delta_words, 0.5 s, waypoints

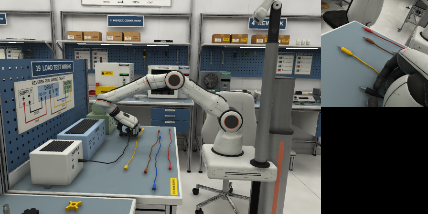R -182 470 1446, -2 96 29, 99 -1 10, 6, tips 25 46 154, 25 87 156, 9 61 105, -14 57 94, -30 56 85. Base. Camera 467, 0 19 98, 100 -2 0

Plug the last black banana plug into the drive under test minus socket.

R right 1 down 3 tipaway 0 close 6t499505500i501491500m500500500r500500500l500500500 B500500500
